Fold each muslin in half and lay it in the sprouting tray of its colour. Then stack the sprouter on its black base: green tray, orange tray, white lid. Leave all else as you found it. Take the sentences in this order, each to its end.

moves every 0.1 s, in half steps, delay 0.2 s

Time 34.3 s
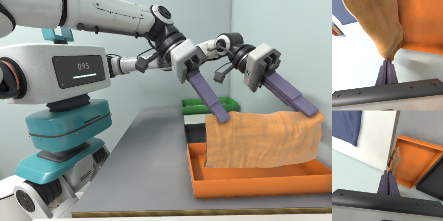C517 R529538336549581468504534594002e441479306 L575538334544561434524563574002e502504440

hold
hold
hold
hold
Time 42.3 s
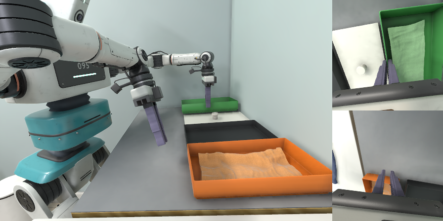C517 R492564365523594474518522596017e450489313 L553569479500600499507501600007e487503515

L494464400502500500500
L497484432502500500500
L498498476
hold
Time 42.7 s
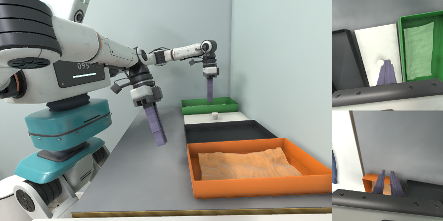C517 R492564365523594474518522596017e450489313 L552560461501600501506499600000e493500507

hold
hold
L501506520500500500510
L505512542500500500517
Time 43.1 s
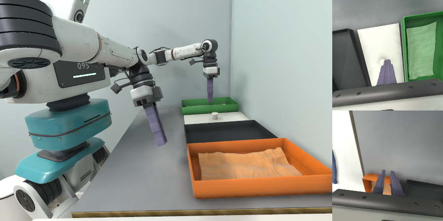C517 R492564365523594474518522596017e450489313 L552560461500600501506499600000e493500507

L507518566
L509520578498502500522
L507518568
L503512546
